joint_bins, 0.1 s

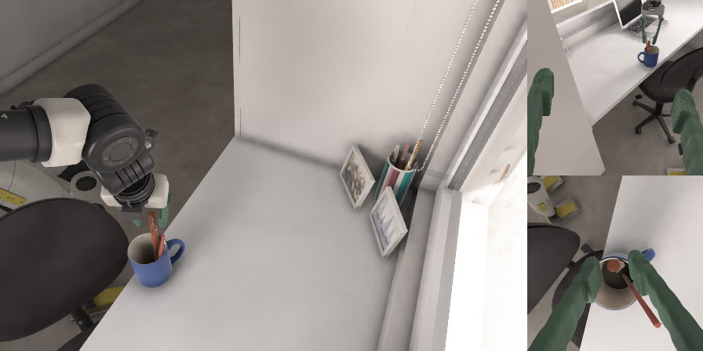R joints 98 106 -97 129 -57 5 -138, 271 -492 164, 8 32 -94, 93 -37 -4, 29. L joints 77 53 -22 130 -63 26 -111, 432 118 494, 0 -93 -37, -97 8 -21, 124. Torso joints 475. Camera 270 -1022 811, 28 63 -73, 93 -38 3

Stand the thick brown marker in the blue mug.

129 130 132 130 124 130 130 59 128 128 128 128 128 128 128 255 128
